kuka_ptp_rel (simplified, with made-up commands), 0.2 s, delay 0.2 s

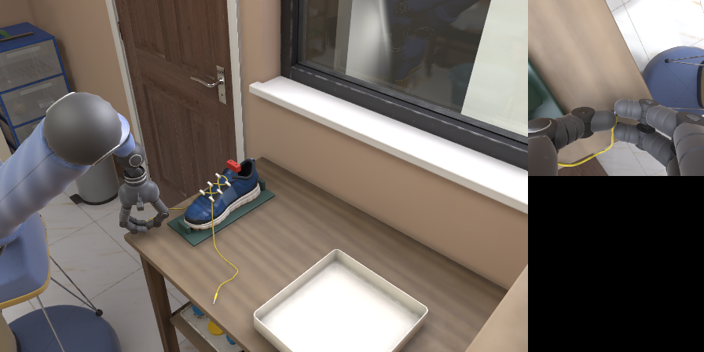R joints 144 36 -129 144 -55 23 22, 468 -172 27, -2 -1 -100, -98 21 1, 0, tips 0 -12 159, 15 8 160, -15 8 160. Torso joints 399. Base. Camera 374 -1256 961, 33 74 -59, 91 -42 -2

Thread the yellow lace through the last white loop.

PTP_REL {A1 0.40, A2 4.25, A3 -2.38, A4 -0.62, A5 -2.64, A6 -0.98, A7 -12.76}
SET_thumb({thumb_x 0.0, thumb_y 1.1, thumb_z -2.0})
SET_index({index_x 0.0, index_y 0.9, index_z 0.1})
